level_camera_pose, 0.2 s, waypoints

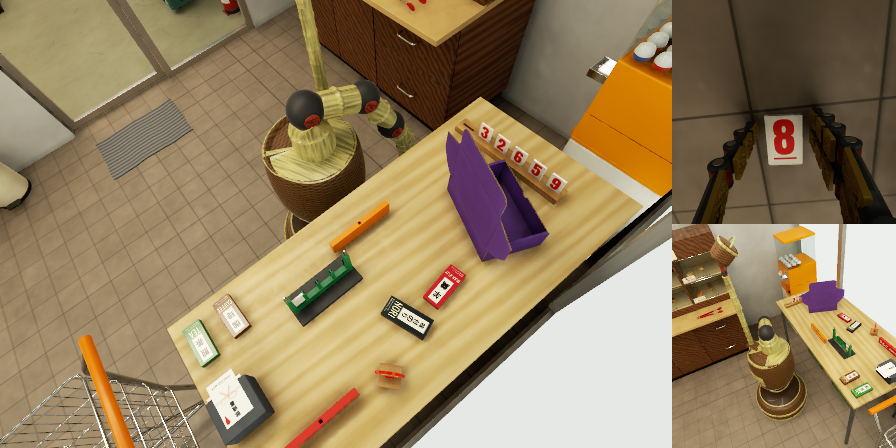R 142 1845 1097, -2 100 4, -83 0 -55, 60. Base. Camera 1870, -13 88 46, 99 14 0
R535961524498600504417500445060 B500500500

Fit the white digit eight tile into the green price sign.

R535962524497600504417500445060
